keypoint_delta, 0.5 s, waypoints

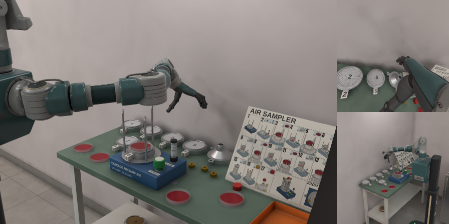R 71 566 1536, 0 100 1, 93 0 37, 96, tips 15 -31 112, 21 125 112, 4 124 113, -12 125 109, -29 121 89. Base. Camera 772, 0 35 94, 100 1 0

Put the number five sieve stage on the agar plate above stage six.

R530662527502501499503499498t500500500i500499500m500500500r500499501l500499501 B500500500
